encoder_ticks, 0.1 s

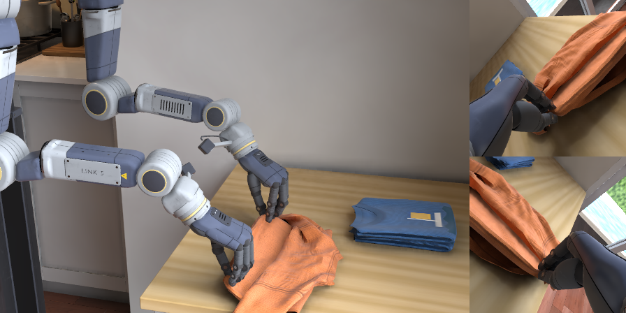R joints 30 1 -35 85 5 -46 -6, 488 -154 52, 6 1 -100, 99 16 6, 0, tips 16 38 126, 23 50 126, 4 48 125, -13 47 122, -27 49 109. L joints -13 4 2 82 7 -46 -11, 493 99 52, 6 -2 -100, -95 32 -6, 0, tips 16 -39 126, 22 -53 127, 5 -52 126, -13 -47 122, -28 -49 109. Torso joints 715. Base. Camera 789 -1219 707, -25 90 -36, 96 26 -1
2390,2063,1648,3013,2100,1528,1983,0,16,38,126,23,50,126,4,48,125,-13,47,122,-27,49,109,1903,2096,2074,2977,2131,1526,1918,0,16,-39,126,22,-53,127,5,-52,126,-13,-47,122,-28,-49,109,715,0,0,2048

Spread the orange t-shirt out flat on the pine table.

2394,2054,1656,3064,2112,1500,1961,0,19,73,109,18,31,117,5,41,121,-13,47,122,-27,49,109,1904,2086,2074,3032,2130,1497,1929,0,19,-74,109,19,-32,117,5,-44,121,-13,-46,122,-28,-49,109,715,0,0,2048
